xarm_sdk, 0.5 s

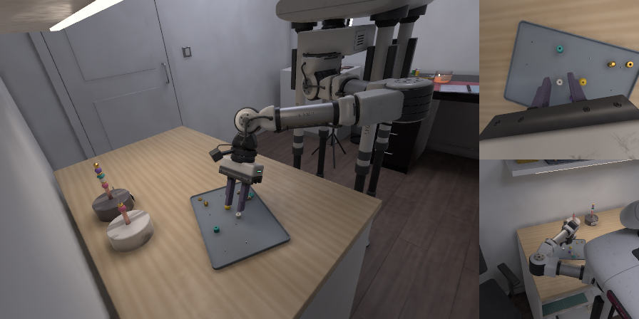R 748 36 56, 40 4 -91, 8 -100 -1, 33. Base. Camera 1066 414 458, -60 -64 -48, -69 71 -9
arm.set_servo_cartesian([748.3, 35.7, 55.6, -179.4, -23.8, 4.1])
arm.set_gripper_position(253)
base.move(0.0, 0.0, 0.0)

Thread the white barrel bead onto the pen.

arm.set_servo_cartesian([745.5, 38.8, 44.7, -179.3, -23.5, 4.4])
